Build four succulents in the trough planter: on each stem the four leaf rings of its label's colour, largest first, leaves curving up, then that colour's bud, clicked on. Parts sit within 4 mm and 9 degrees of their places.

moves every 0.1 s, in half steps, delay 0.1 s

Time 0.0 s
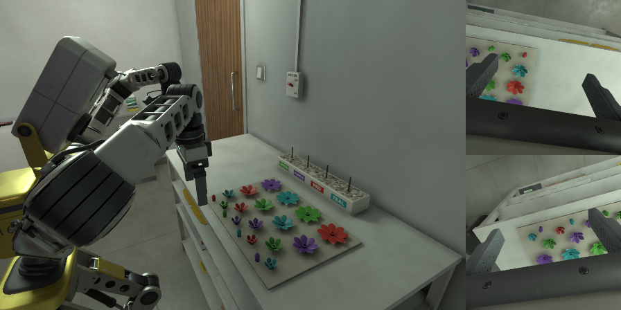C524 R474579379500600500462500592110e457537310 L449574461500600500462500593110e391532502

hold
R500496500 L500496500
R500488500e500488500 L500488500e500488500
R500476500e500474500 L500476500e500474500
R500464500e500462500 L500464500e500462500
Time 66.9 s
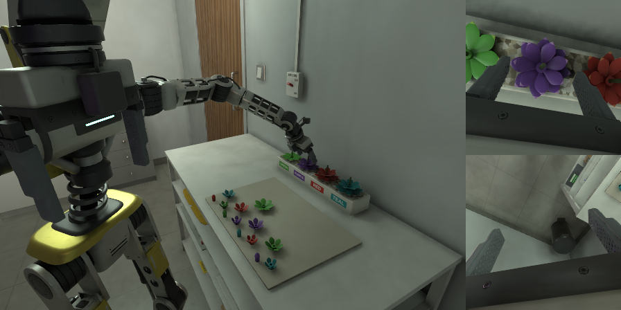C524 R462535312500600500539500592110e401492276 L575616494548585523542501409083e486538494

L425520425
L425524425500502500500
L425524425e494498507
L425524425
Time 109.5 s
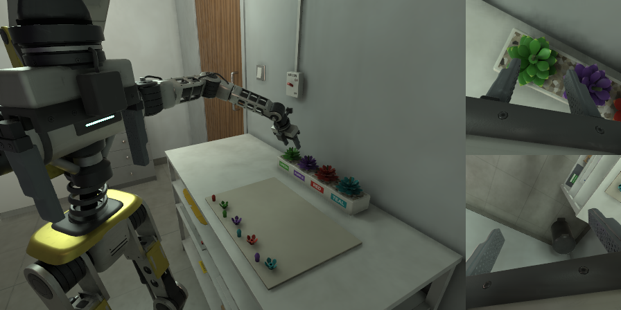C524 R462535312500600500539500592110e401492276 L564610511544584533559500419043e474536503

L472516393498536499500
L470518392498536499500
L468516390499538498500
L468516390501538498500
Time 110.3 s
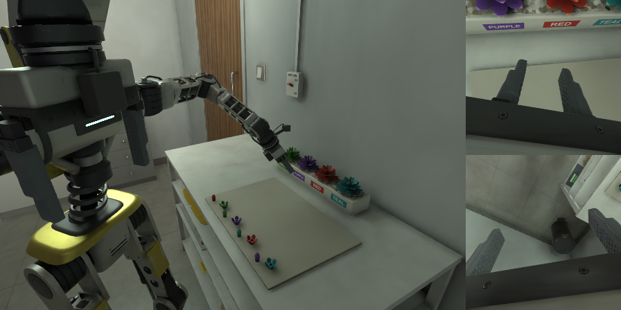C524 R462535312500600500539500592110e401492276 L551616467556583505511499401043e470537505

L468514390500538500500e531500484
L466514391498538499500e535498479
L466514391499536498500
L464516390501536498500
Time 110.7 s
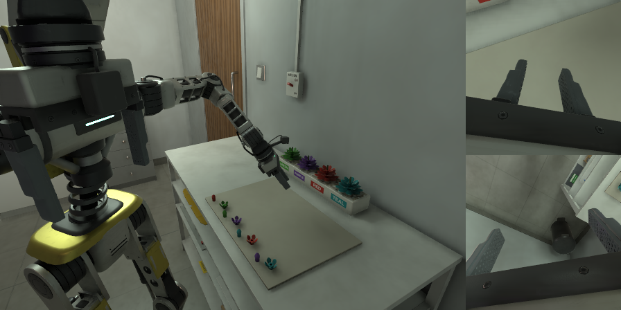C524 R462535312500600500539500592110e401492276 L543620441556582488481499402043e479537499

L464516390500538500500
L466514391498538499500
L466514391498538499500e549510449
L464516390500538500500
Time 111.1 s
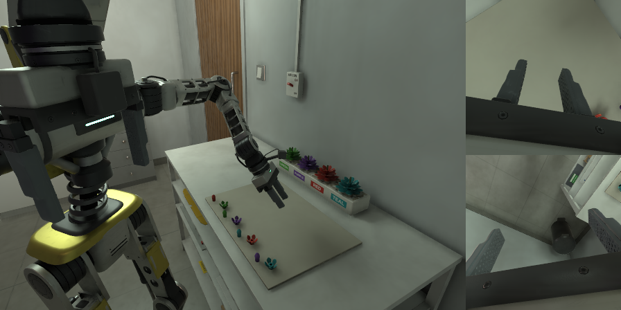C524 R462535312500600500539500592110e401492276 L536623420552582475458499409043e486539493

L466514391501536498500
L463516394501536498500e545518436
L463514392499538498500e543510433
L463514394498538499500
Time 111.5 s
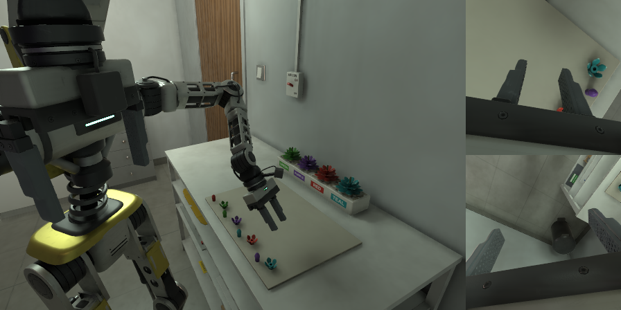C524 R462535312500600500539500592110e401492276 L529626397544581462435500424043e496542481

L466512404500534500500
L469514417500528500500e522522444
L481516443500518500500e511526461
L490520470500510500500e504522478
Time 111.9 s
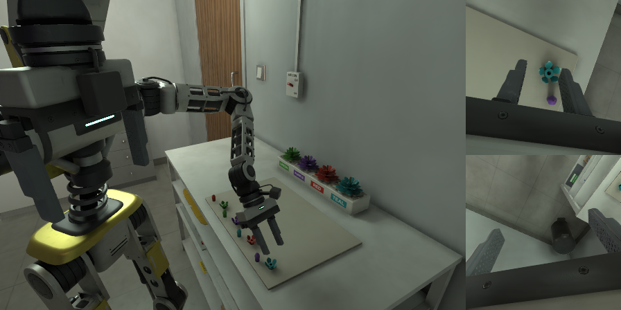C524 R462534312500600500539500592110e401491276 L521629377534581452418500442043e503547465

L497514489e503508490
Le501504498
hold
hold
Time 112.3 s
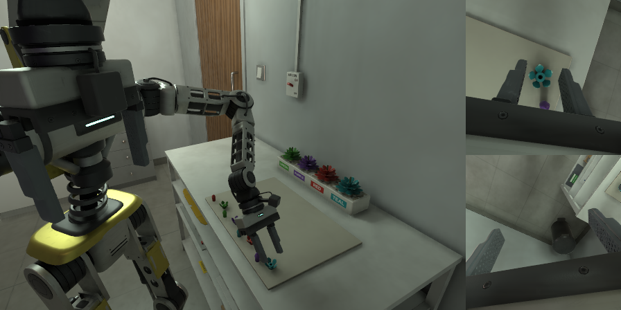C524 R462535312500600500539500592110e401492276 L521631375533581452417500444043e504549463

hold
hold
L500512500
L502524501
L500530500
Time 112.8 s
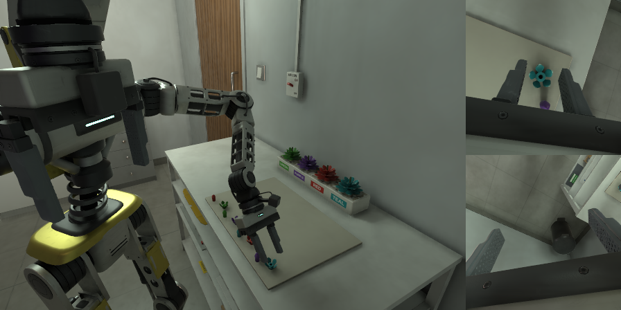C524 R462534312500600500539500592110e400492276 L521633375533581452417500444043e503550463

L499526502
L500518500
L500510500
hold
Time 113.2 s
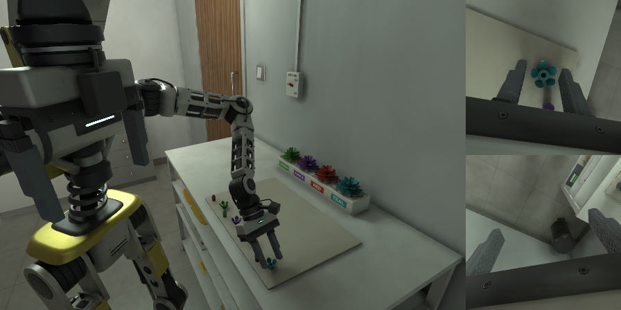C524 R462534312500600500539500592110e401492276 L521638375533581452417500444043e503553462

hold
hold
L500500500500500500487
hold
hold
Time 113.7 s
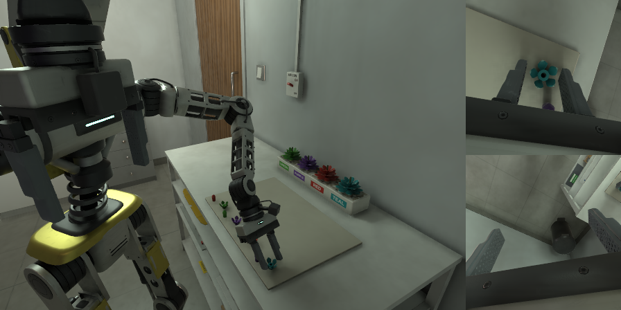C524 R462535312500600500539500592110e401492276 L521638375533581452417500444033e503553462

hold
L507494506500498500500
L519484515500494500495
L540476534500488500500e498474522
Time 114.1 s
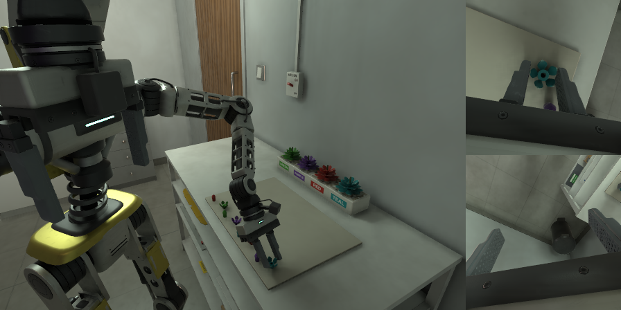C524 R462535312500600500539500592110e401492276 L523637377534581452419500442033e503552464

L564472555500480500500e495466532
L579470567500476500500e491464539
L584470573500476500500e490468537
L584470573500476500500e491466531
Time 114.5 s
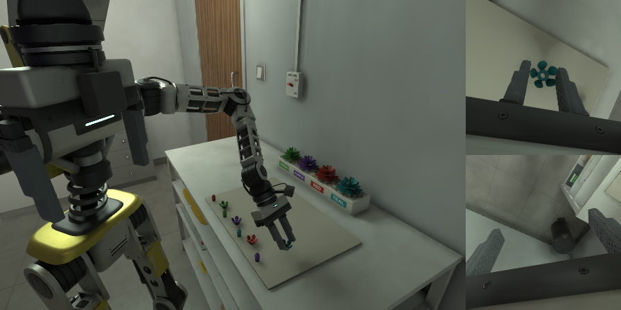C524 R462534312500600500539500592110e401491276 L536631388540581457427500431033e502547469

L584470573500474500500e490470528
L584470573501474498500e492474521
L583470575501474498500
L584470573500476500500
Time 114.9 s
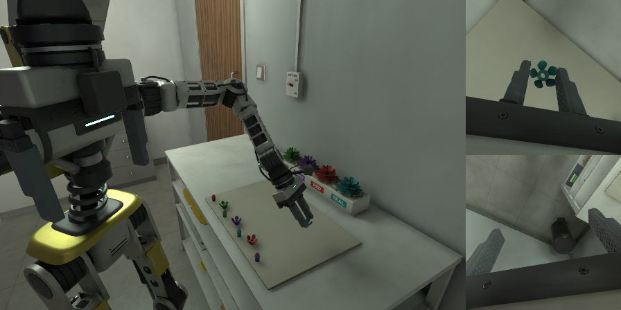C524 R462535312500600500539500592110e401492276 L554625404548581465441500419033e500540475

L584470573500476500500
L584470573500474500500e499478502
L581470574502474501500
L584468573502474501500
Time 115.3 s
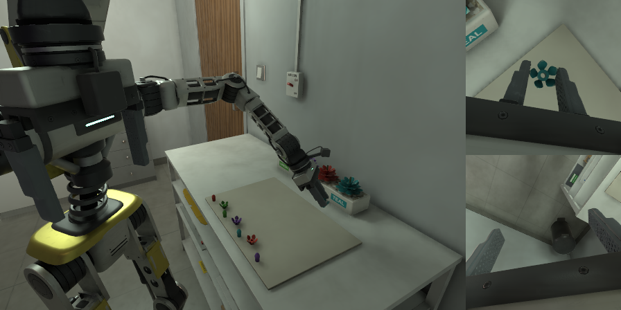C524 R462534312500600500539500592110e401492276 L574617422554581476459500409033e499535477

L581470574500476500500
L581470574501476498500
L581472574501474498500
L576472569500476500500
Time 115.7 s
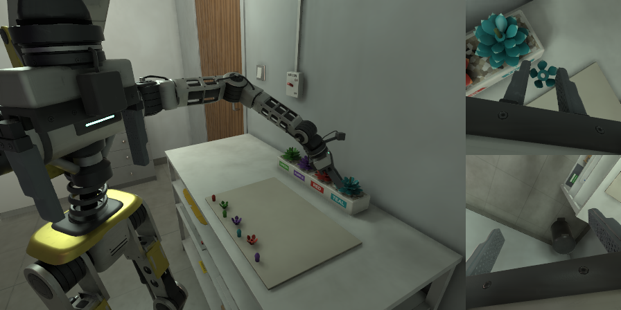C524 R462534313500600500539500592110e401492276 L591611438557581486477500403033e501536473

L568474560500478500500
L552486545501484498500
L531504529501490498500
L515512514
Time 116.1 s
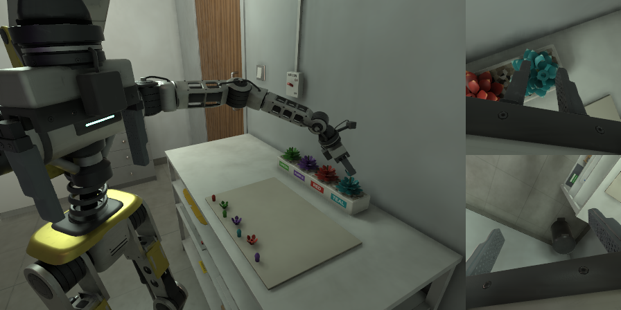C524 R462535312500600500539500592110e400492276 L602608447558581493488500401033e503539468

hold
L502502501
hold
L500500500
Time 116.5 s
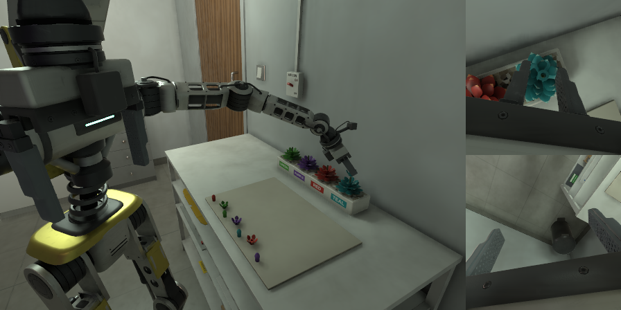C524 R462535312500600500539500592110e400492276 L603610448559581493489500401033e504541465

hold
L501502498
L501504498
L501508498
L500510500
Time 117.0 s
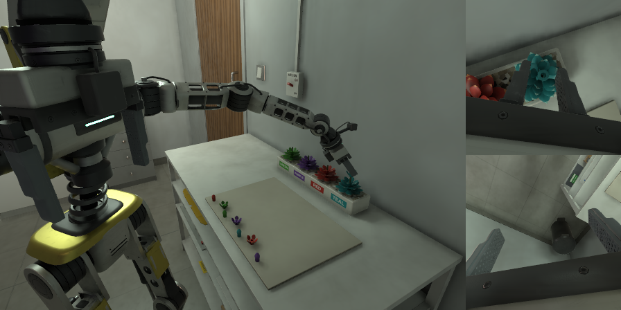C524 R462535312500600500539500592110e401492276 L603610448559581493489500401033e504541465

L500512500
L500516500
L500524500
L500524500
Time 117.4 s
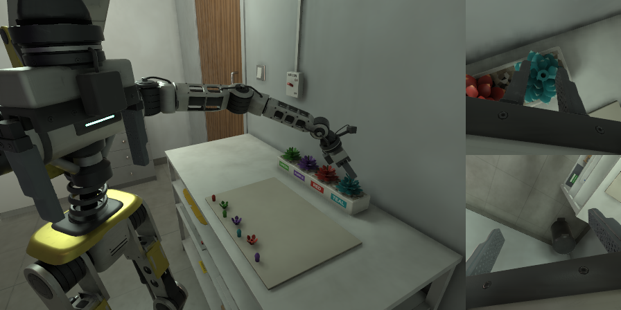C524 R462535312500600500539500592110e401492276 L603614448559581493489500401033e504544463

L500516500
hold
hold
hold
L500500500500500500510
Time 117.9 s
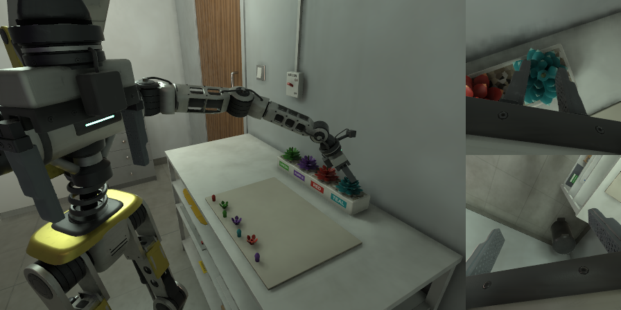C524 R462535312500600500539500592110e401492276 L603616448559581493489500401033e504545463

hold
hold
hold
L498490499
L494470498
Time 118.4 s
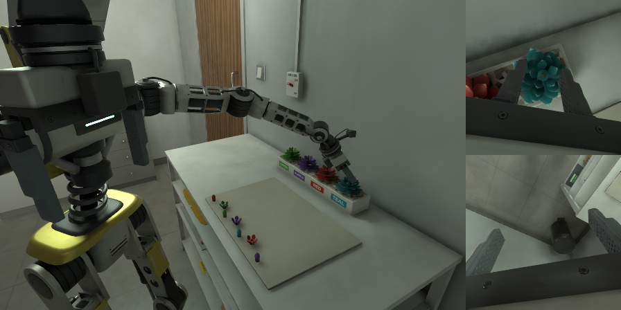C524 R462535312500600500539500592110e401492276 L603616448559581493489500401043e504545463

L478464488502498501500
L447482473501496502500
L422502460499494504500
L409512454499494502500
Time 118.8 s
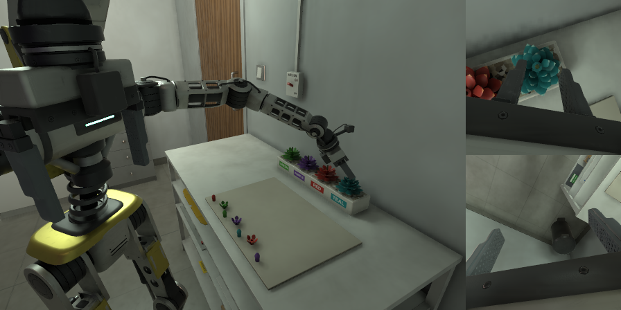C524 R462535312500600500539500592110e401492276 L595611444558581495491501400043e502535472

L404520451499494502500e480490542
Re500500500 L402522448499494502500e480512536
L404522449499492502500
L404522449499492502500
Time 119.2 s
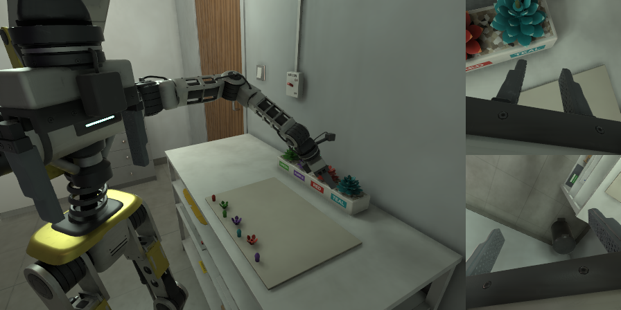C524 R462534312500600500539500592110e401492276 L575615433558582498495500400043e498535479

L404524451499494502500
L404522451499494502500
L404522449499494504500
L402522448499494504500e512512478
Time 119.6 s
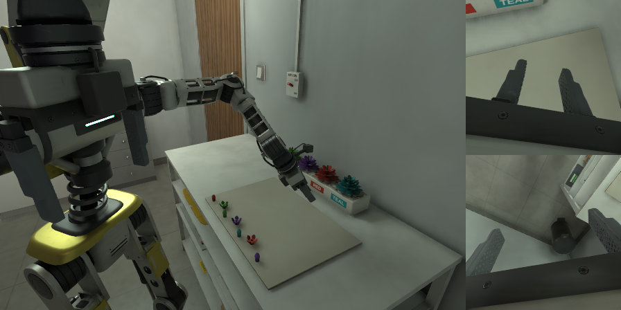C524 R462535312500600500539500592110e401492276 L557619424557582500500500400043e497537480

L404522449499494502500e516514471
L404522451499494502500e518520464
L404522451499494502500
L404522451499494502500
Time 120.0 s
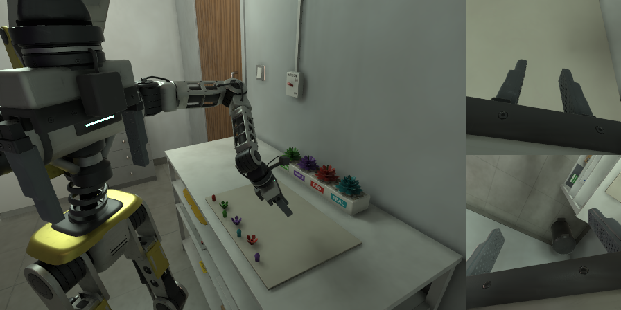C524 R462535312500600500539500592110e401492276 L536623413556583502504500400043e500541474

L406522451501494502500
L415520456501494502500e518534436
L430518462499494502500
L453522477
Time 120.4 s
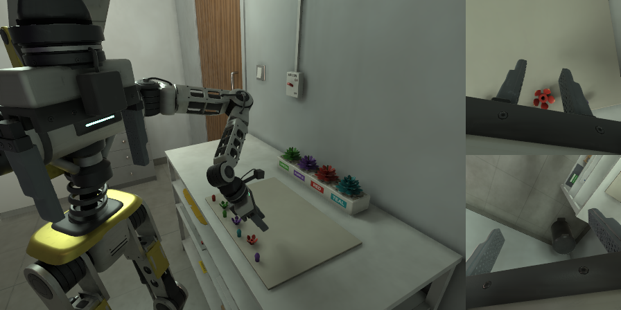C524 R462534312500600500539500592110e401492276 L515628402555584505509500400043e505550459

L477522487
L493514496
hold
hold
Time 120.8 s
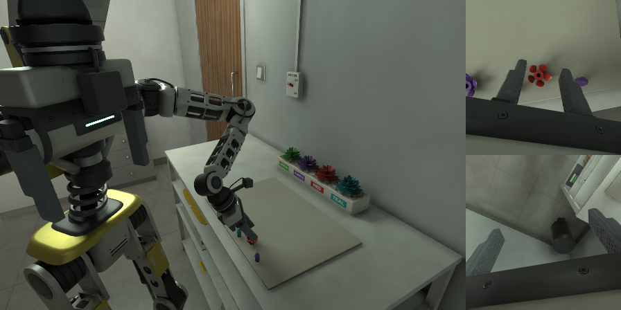C524 R462535312500600500539500592110e401492276 L510631400554584505510500401043e505553457

L500512500
L500524500500498500500
L500530500
L500526500
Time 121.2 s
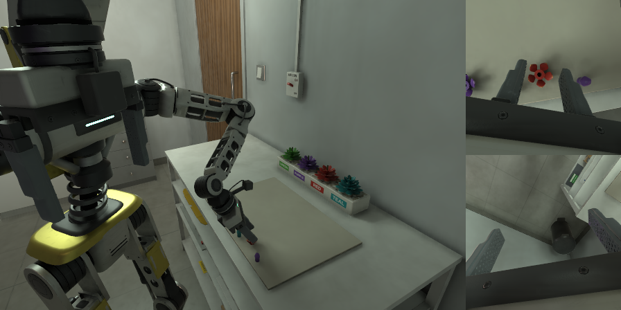C524 R462535312500600500539500592110e401492276 L510634400554584506511500401043e504555456

L500518500
L500510500
hold
hold
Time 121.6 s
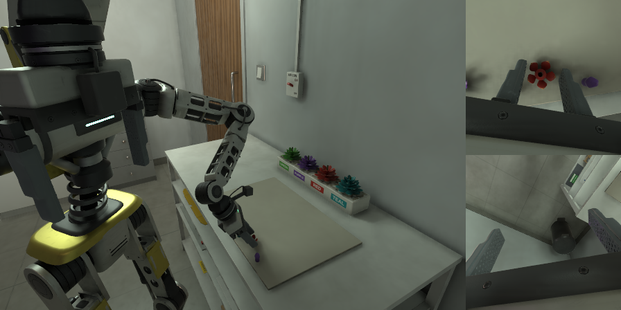C524 R462535312500600500539500592110e401492276 L510638400554584506511500401043e504557455

L500500500500500500486
hold
hold
hold
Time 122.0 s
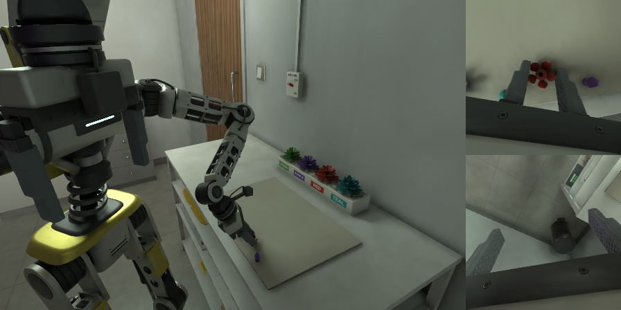C524 R462535312500600500539500592110e401492276 L510638400554584506511500401033e504557455

L501498502
L511490511500498500495
L528480526500496500500e501472527
L552474545500494500500e497460547
L570470563500490500500e490456566
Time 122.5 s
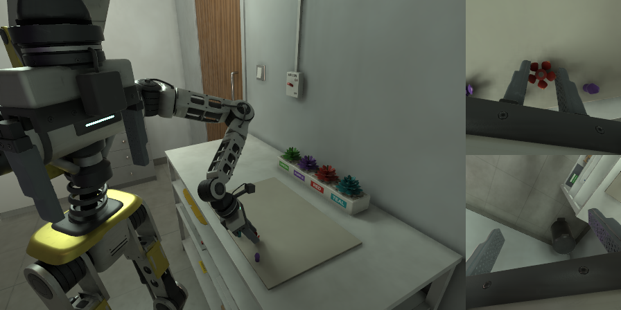C524 R462534312500600500539500592110e401492276 L513636402554584507512500401033e504555458

L580470572500490500500e482458572
L582470572500490500500e479458567
L583470575500490500500e478462556
L581470574500488500500
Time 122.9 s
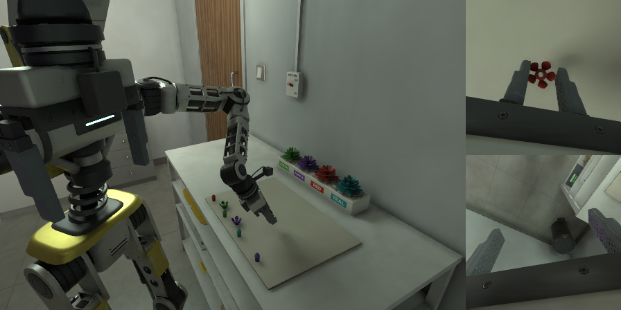C524 R462534313500600500539500592110e401492276 L529630416553584510519500402033e501545472

L582470572500488500500
L582470572500490500500
L581470574501490498500
L581470574501490498500
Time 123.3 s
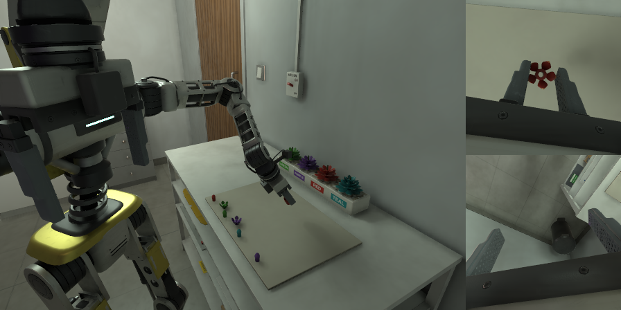C524 R462534312500600500539500592110e401492276 L546623432552584514527500404033e496540482

L582470572500490500500e493484511
L582470572500490500500e499480504
L581470574501490498500
L581470574502490501500
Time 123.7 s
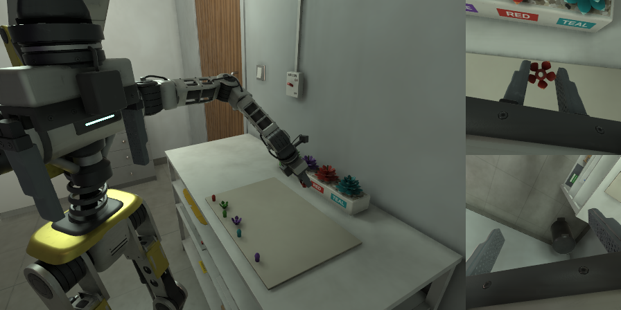C524 R462535312500600500539500592110e400492276 L564617448551584518534500406033e493536485

L581468574500488500500
L580470570501490498500
L572474563501490498500
L560478554500492500500
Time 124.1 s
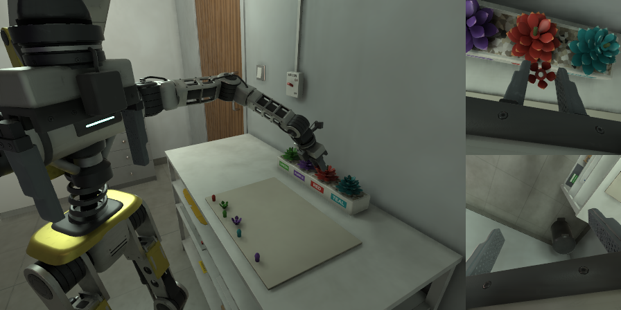C524 R462534312500600500539500592110e401492276 L583610465549584523542500409033e496536481

L539494538
L523508521502498499500
L510510509502498499500
hold
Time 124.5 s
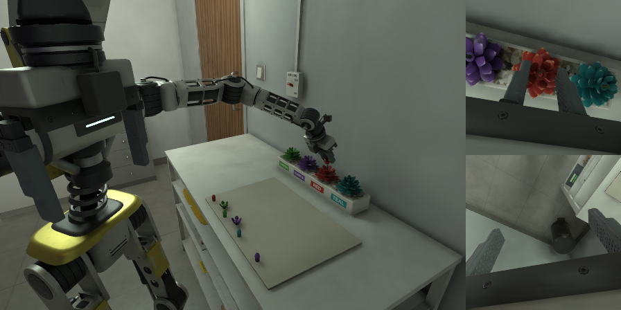C524 R462535312500600500539500592110e401492276 L590609472549584524545500411033e499538477

hold
hold
L500502500
L502504501
L502506501
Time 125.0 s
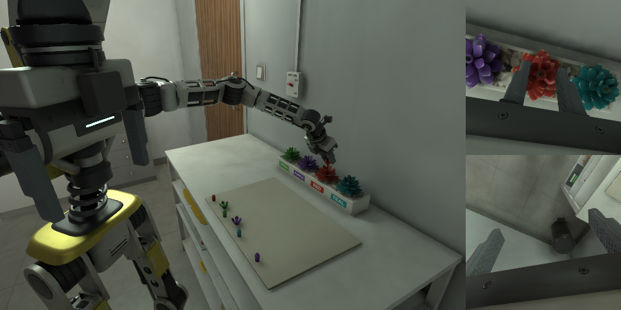C524 R462535312500600500539500592110e401492276 L591610472549584525545500411033e499538477

L500510500
L501512498
L501512498
L501518498
